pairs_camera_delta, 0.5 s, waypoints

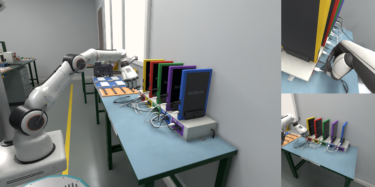R -29 -28 1212, 22 86 45, 34 36 -87, 0, tips 23 56 154, 27 74 156, 9 62 97, -14 59 85, -30 57 78. Base. Camera 452, 2 -95 -30

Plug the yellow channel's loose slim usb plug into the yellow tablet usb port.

position x=-29 y=+2 z=-12 rotation rx=+0.1 ry=-20.6 rz=-4.1 grip=+6 thumb thumb_x=+0 thumb_y=-10 thumb_z=+1 index index_x=-2 index_y=+13 index_z=+1 middle middle_x=-1 middle_y=+0 middle_z=+8 ring ring_x=+0 ring_y=-2 ring_z=+7 little little_x=+0 little_y=-1 little_z=+7
